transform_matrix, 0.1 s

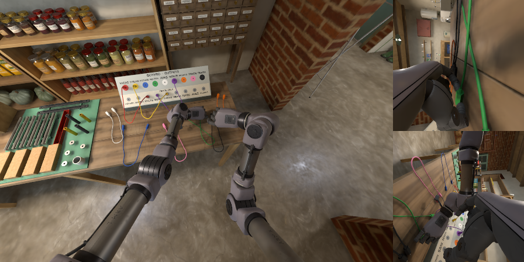R 560 -99 1023, 72 16 -67, -13 99 8, 46, tips 15 5 123, 24 88 125, 5 44 74, -11 41 66, -27 38 60. L 720 -30 826, 72 -21 -67, 19 98 -10, 12, tips 16 -26 109, 22 -62 110, 5 -43 74, -11 -40 66, -27 -38 59. Base. Head 0 63. Camera 223 0 1538, 46 0 -89, 0 -100 0
right matrix: -0.676 -0.134 0.724 0.560 -0.029 0.987 0.155 -0.099 -0.736 0.084 -0.672 1.023; gripper: 0.046; thumb: 0.015 0.005 0.123; index: 0.024 0.088 0.125; middle: 0.005 0.044 0.074; ring: -0.011 0.041 0.066; little: -0.027 0.038 0.060
left matrix: -0.673 0.186 0.716 0.720 0.051 0.977 -0.206 -0.030 -0.738 -0.102 -0.667 0.826; gripper: 0.012; thumb: 0.016 -0.026 0.109; index: 0.022 -0.062 0.110; middle: 0.005 -0.043 0.074; ring: -0.011 -0.040 0.066; little: -0.027 -0.038 0.059
base: 0.000 0.000 0.000
head: -0.001 1.099

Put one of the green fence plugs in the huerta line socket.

right matrix: -0.677 -0.134 0.724 0.559 -0.029 0.987 0.155 -0.099 -0.736 0.084 -0.672 1.023; index: 0.025 0.088 0.125; ring: -0.011 0.040 0.065; little: -0.027 0.037 0.059
left matrix: -0.676 0.176 0.715 0.719 0.031 0.977 -0.212 -0.029 -0.736 -0.121 -0.666 0.826; gripper: 0.006; thumb: 0.016 -0.030 0.109; index: 0.022 -0.057 0.110; middle: 0.005 -0.043 0.075; little: -0.027 -0.038 0.060
